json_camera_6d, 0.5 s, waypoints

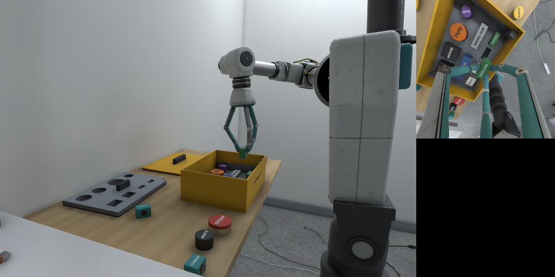R 127 35 859, 8 99 14, 93 -2 -37, 19, tips 0 -21 200, 12 7 198, -11 7 199. Base. Camera 343, 2 -98 -19
{"arm": {"position": [0.127, 0.035, 0.859], "rotation": [0.363, -0.165, 0.917, 0.928, -0.024, -0.371], "gripper": 0.019, "thumb": [0.000, -0.021, 0.200], "index": [0.012, 0.007, 0.198], "middle": [-0.011, 0.007, 0.199]}, "base": [0.000, 0.000, 0.000]}

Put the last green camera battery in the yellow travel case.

{"arm": {"position": [0.144, 0.043, 0.872], "rotation": [0.384, -0.168, 0.908, 0.919, -0.028, -0.393], "gripper": 0.004, "thumb": [0.000, -0.013, 0.198], "index": [0.010, 0.003, 0.197], "middle": [-0.007, 0.000, 0.197]}, "base": [0.000, 0.000, 0.000]}
